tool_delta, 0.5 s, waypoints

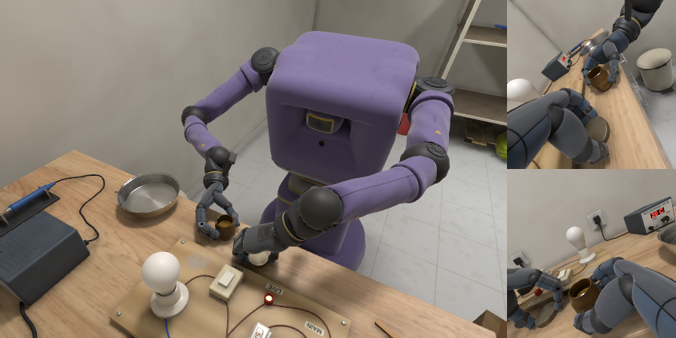R -56 509 421, 57 39 -73, -79 0 -62, 41, tips 16 10 106, 26 66 107, 7 66 107. L 23 513 351, 0 100 2, 100 0 -7, 40, tips 17 -12 106, 26 -67 107, 7 -67 107. Camera 1329, 2 62 78, 100 -3 0

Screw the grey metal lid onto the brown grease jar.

R539480534499500500482t504542485i500472488m500484494 L502507428500500468481t504462487i500528490m500518496
